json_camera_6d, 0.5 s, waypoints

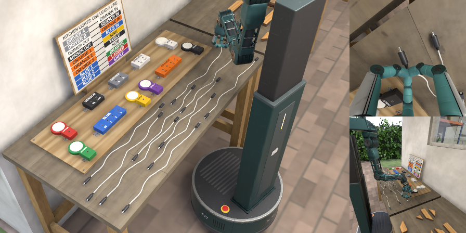R 253 -381 2213, -1 70 71, -6 71 -70, 0, tips 0 -5 135, 7 4 136, -7 4 136. Base. Camera 1346, 1 -70 -71
{"arm": {"position": [0.253, -0.381, 2.213], "rotation": [0.998, 0.047, -0.031, -0.055, 0.713, -0.699], "gripper": 0.000, "thumb": [0.000, -0.005, 0.135], "index": [0.007, 0.004, 0.136], "middle": [-0.007, 0.004, 0.136]}, "base": [0.000, 0.000, 0.000]}

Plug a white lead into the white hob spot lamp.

{"arm": {"position": [0.249, -0.401, 2.192], "rotation": [0.995, 0.095, -0.033, -0.089, 0.680, -0.728], "gripper": 0.028, "thumb": [0.000, 0.018, 0.112], "index": [-0.022, -0.013, 0.100], "middle": [0.022, -0.013, 0.099]}, "base": [0.000, 0.000, 0.000]}
